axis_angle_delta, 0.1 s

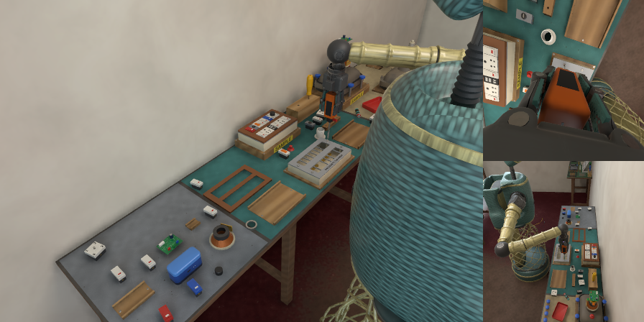R 476 -588 212, 2 1 -100, -98 18 -2, 41. Camera 63 655 933, 46 -65 -61, -84 -54 -6

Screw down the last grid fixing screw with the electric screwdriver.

position: 0.0 -0.1 -0.6; rotation: 0.85 0.08 0.51 0.3; gripper: 2.5
